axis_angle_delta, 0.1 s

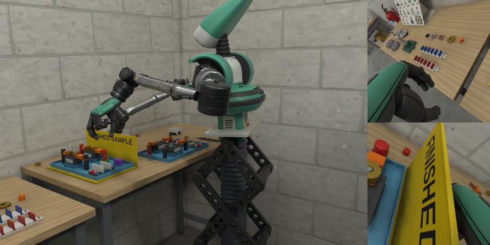R 562 104 29, 0 1 -100, 83 -55 -1, 50, tips 15 14 124, 23 79 125, 6 79 125, -10 40 66, -21 39 60. L 312 499 223, 0 0 -100, -71 -71 0, 36, tips 15 -21 125, 23 -72 126, 7 -72 126, -10 -40 66, -22 -39 59. Base. Camera -405 1478 502, 38 -90 -20, -92 -38 -3

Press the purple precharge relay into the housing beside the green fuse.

right position: 0.0 0.0 -0.2; rotation: 0.14 -0.68 0.72 0.1; gripper: 4.9; thumb: 0.0 0.0 0.0; index: 0.0 -0.1 0.0; ring: 0.0 0.0 0.0; little: 0.0 0.0 0.0
left position: 0.0 0.0 0.0; gripper: 3.6; thumb: 0.0 0.0 0.0; index: 0.0 0.0 0.0; middle: 0.0 0.0 0.0; ring: 0.0 0.0 -0.1; little: 0.0 0.0 0.0
base: 0.0 0.0 0.0
